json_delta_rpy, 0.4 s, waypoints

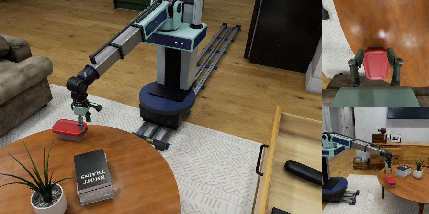R 794 -104 495, 0 0 -100, 98 22 0, 62. Camera 1545 657 1333, -74 -34 -59, -42 91 1

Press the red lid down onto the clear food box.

{"arm": {"position": {"x": 15.4, "y": -69.1, "z": 5.6}, "grip": 0.26}}
